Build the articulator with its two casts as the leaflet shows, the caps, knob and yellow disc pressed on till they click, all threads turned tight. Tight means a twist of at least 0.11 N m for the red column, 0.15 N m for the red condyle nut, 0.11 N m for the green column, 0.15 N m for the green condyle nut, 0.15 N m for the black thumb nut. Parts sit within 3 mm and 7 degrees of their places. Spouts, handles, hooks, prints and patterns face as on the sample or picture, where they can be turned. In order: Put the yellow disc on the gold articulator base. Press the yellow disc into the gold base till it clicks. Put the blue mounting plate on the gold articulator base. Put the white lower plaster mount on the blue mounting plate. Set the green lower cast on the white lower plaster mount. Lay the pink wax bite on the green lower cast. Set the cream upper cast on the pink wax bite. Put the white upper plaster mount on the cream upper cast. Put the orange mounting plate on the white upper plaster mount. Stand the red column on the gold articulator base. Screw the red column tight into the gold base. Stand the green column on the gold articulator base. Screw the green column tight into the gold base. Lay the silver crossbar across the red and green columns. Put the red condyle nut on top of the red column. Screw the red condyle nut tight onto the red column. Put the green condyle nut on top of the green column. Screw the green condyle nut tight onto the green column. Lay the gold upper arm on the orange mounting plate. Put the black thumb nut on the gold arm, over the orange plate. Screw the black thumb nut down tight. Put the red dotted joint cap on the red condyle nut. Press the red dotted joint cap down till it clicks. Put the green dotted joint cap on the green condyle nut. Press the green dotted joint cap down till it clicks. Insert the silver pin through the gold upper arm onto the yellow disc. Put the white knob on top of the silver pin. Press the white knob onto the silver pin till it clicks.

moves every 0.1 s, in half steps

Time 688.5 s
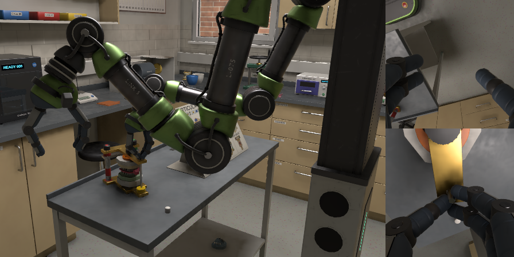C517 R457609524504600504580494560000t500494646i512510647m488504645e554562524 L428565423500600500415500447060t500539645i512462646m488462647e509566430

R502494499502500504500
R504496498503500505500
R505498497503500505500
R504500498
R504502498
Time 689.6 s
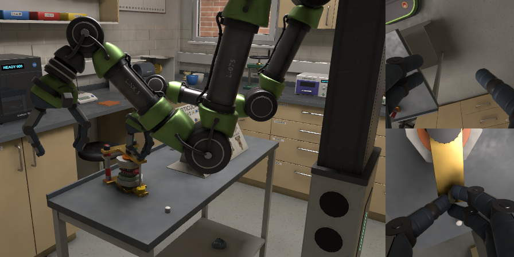C517 R457609524501600506580496560000t500494646i512510647m488504645e556562524 L428565423500600500415500447060t500539645i512462646m488462647e509566430

R503498501t500501500i500499500m500499500
R503494501t500498500i500502500m500502500
R503490501t500497500i500503500m500503500
R503476501t500496500i500503500m500505500
R507466497t500490499i500507499m500509500
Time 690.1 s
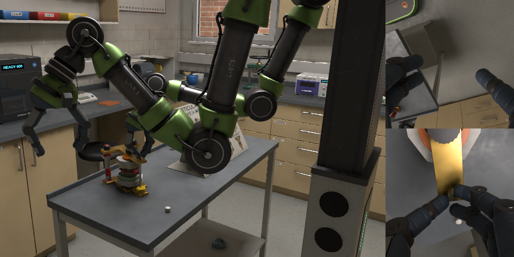C517 R457608524501600506580496560002t500491646i512513647m488506645e556562524 L428565423500600500415500447060t500539645i512462646m488462647e509566430

R523474478498498501500t500484499i500514499m500518501
R545496454496496500500t500480499i500518499m500521501
R564534434496494500500t500485500i500512500m500517501
R576568422496494500500m500510501
R580592418496494500500
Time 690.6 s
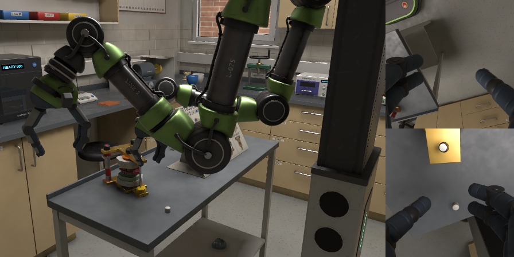C517 R467612512501600504578497562043t500469645i512530647m488529646e565565522 L428565423500600500415500447060t500539645i512462646m488462647e509566430

R579602418496494500500t500499500
R571600426496494500500
R561592438497494499500
R546572456497496499500
R531550472
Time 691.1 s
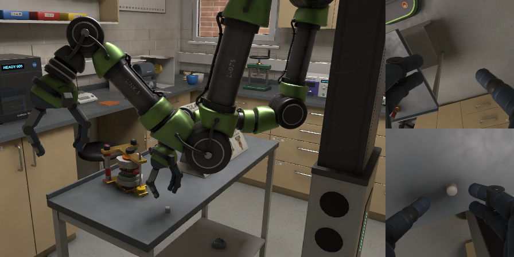C517 R480631499501600502576498565044t500469645i512530647m488530647e577567520 L428565423500600500415500447060t500539645i512462646m488462647e509566430

R517526485
hold
hold
hold
R503504501500498500500t500504500i500496500m500496500
R502512499t500505500i500495500m500495500
